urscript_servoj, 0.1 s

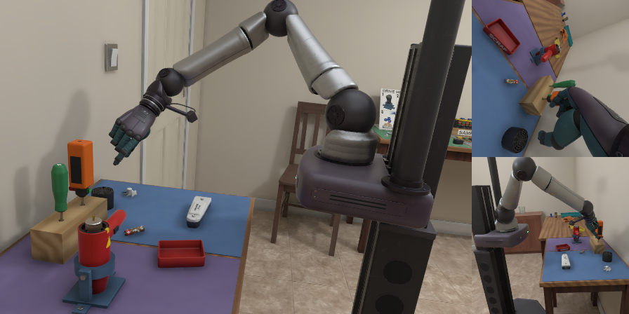R joints 38 52 50 94 12 32 -128, 601 101 166, 48 10 -87, -20 98 0, 35, tips 15 12 124, 15 81 125, 6 43 74, -10 40 66, -21 39 60. Torso joints 720. Base. Camera 96 907 463, 24 -93 -29, -96 -27 9
servoj([0.6566, 0.9134, 0.8741, 1.6443, 0.2141, 0.5632, -2.2272])
rq_move(163)
set_thumb([0.015, 0.012, 0.124])
set_index([0.015, 0.081, 0.125])
set_middle([0.006, 0.043, 0.074])
set_ring([-0.010, 0.040, 0.066])
set_little([-0.021, 0.039, 0.060])
set_torso([0.720])
set_base([0.000, 0.000, 0.0000])

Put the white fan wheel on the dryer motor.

servoj([0.6602, 0.9781, 0.7654, 1.4915, 0.1989, 0.6714, -2.1519])
rq_move(162)
